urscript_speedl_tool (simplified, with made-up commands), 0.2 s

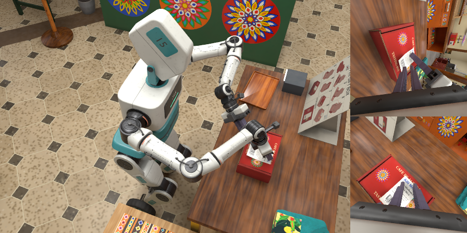R 402 1304 804, 40 91 10, 25 0 -97, 30. L 321 1262 856, 49 62 -62, 61 -75 -26, 12. Base. Camera 2233, -2 78 62, 100 2 0

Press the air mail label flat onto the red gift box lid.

right: speedl(in_tool([0.000, 0.000, 0.000, 0.00, 0.00, 0.00]), a=5)
right: rq_move(196)
left: speedl(in_tool([0.036, 0.022, -0.128, 0.00, 0.00, 0.00]), a=5)
left: rq_move(231)
set_base([0.000, 0.000, 0.00])
